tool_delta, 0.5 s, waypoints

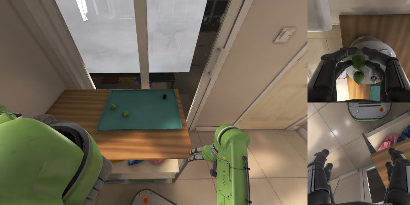R 254 599 174, 0 100 0, -91 0 42, 126, tips 18 -74 147, 18 74 147, -18 74 147, -18 -74 147. L -684 485 293, -4 100 -1, 2 1 100, 7, tips 18 13 143, 18 -10 142, -18 -23 146, -18 23 146. Base. Head 25 46. Camera 659, 0 72 70, 100 0 0

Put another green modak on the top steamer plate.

R500500500500500500500 L498500521500500500500t500500500i500500500m500515495r500485495 B500500500 E499500
